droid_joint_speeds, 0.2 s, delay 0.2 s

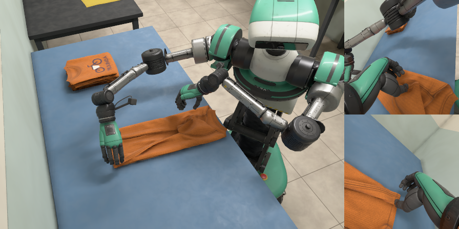R joints 84 57 -54 67 103 -66 -48, 668 -358 855, 12 8 -99, 67 73 14, 37, tips 15 21 124, 21 73 125, 4 73 125, -13 73 121, -28 75 109. L joints 99 -1 -77 103 74 -69 20, 339 -236 892, 0 0 -100, -13 99 0, 29, tips 15 -24 124, 21 -69 125, 4 -69 125, -12 -69 122, -28 -71 109. Torso joints 132. Base. Camera 1113 131 1753, -59 -34 -73, -50 87 0

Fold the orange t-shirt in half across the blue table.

[0.10, -0.05, -0.10, 0.06, -0.19, -0.10, 0.18, 0.62, 0.000, 0.000, 0.000, 0.000, 0.000, 0.000, 0.000, 0.000, 0.000, 0.000, 0.000, 0.000, 0.000, 0.000, 0.000, 0.00, 0.00, 0.00, 0.00, 0.00, 0.00, 0.00, 0.69, 0.000, 0.000, 0.000, 0.000, 0.000, 0.000, 0.000, 0.000, 0.000, 0.000, 0.000, 0.000, 0.000, 0.000, 0.000, 0.000, 0.000, 0.000, 0.00]
